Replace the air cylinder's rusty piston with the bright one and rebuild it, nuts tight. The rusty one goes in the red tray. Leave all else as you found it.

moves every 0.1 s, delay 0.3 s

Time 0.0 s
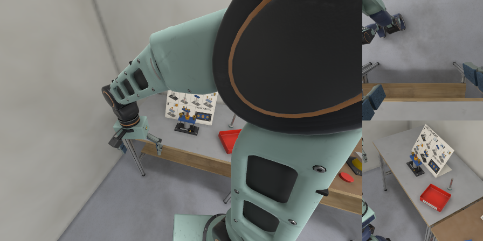C541 R458611326499600500400499504138e520505276

hold
B505498500
B517494500
B532490500
B542486500
B543485500
B536488500
B523493500
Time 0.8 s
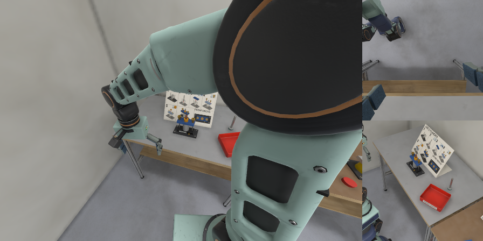C541 R458611326499600500400499504138e520505276

hold
hold
hold
hold
hold
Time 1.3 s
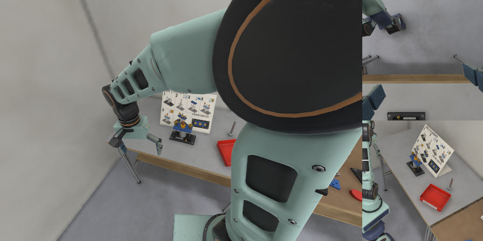C541 R458611326499600500400499504138e520505276

hold
R505501509500506500460
R512502519500514500460
R519504531500522500460
R524504538500527500460
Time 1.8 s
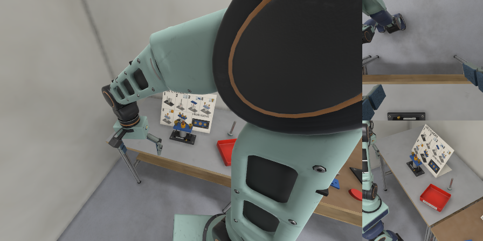C541 R459612328499600500401499511132e520505277

R527505543500529500460
R527505543500529500460
R527505543500530499463
R527505543501530499500
R527505543501529500500
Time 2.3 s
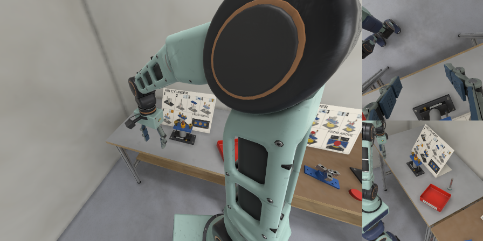C541 R471614348499600499416500555070e519507285

R527505543501529500500
R527505544501530499500
R526505543501530499500
R526505543501529500500
R526505543501529500500
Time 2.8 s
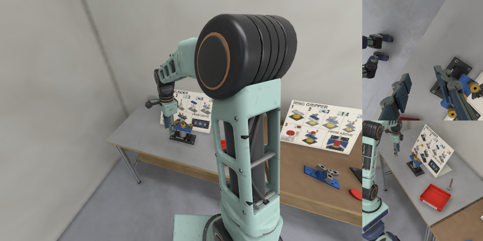C541 R486616372500600499460500592048e518513298

R527507542501529499500
R525510540501529499500
R521514534501523500500
R515517526501516500500
R509515514501508500500
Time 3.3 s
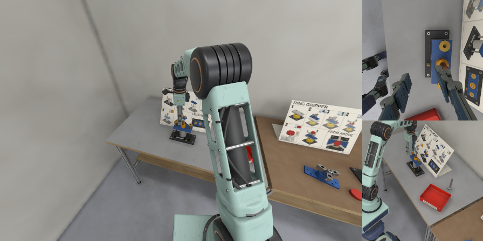C541 R500620395500600499515501599048e517524314

R502511504
R500506499
R500501500501500499500
hold
hold
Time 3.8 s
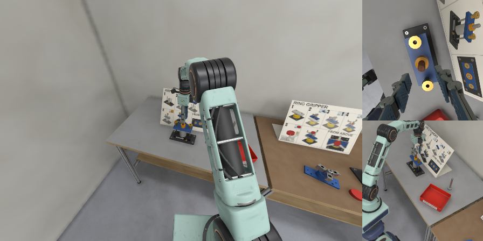C541 R505627402499600499530501595048e517530321

R496507501
R492514502
R493520502
R497523501
R500523499
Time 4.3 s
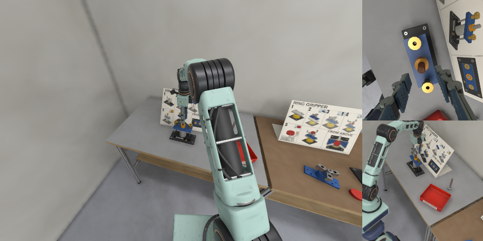C541 R503630403500600500530500595048e516531322

R500521499500499501500
R500515500
R501509501
R500504500
hold
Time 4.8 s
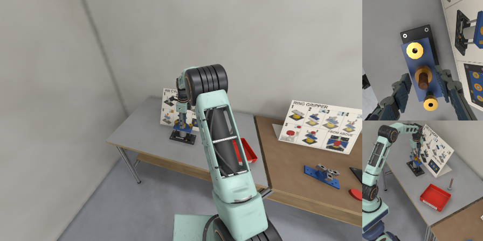C541 R503641403500600500529500596048e515535325

hold
R500500500500500500477
hold
hold
hold
hold
